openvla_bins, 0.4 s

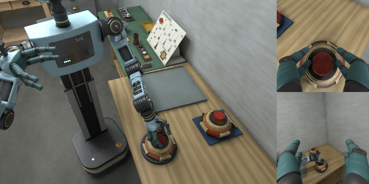R -291 -78 604, 99 13 -6, -14 79 -60, 112, tips 19 -66 131, 19 66 131, -19 66 131, -19 -66 131. L 121 236 977, 47 81 35, -60 58 -54, 69, tips 19 42 131, 19 -42 132, -19 -39 131, -19 43 131. Base. Camera 984, -2 -69 -72

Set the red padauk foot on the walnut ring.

128 128 128 128 128 128 255 128 128 128 128 128 128 128 128 128 128 128 128 128 125 124 128 128 128 158 128 128 128 128 128 128 128 126 128 128 128 128 128 128 128
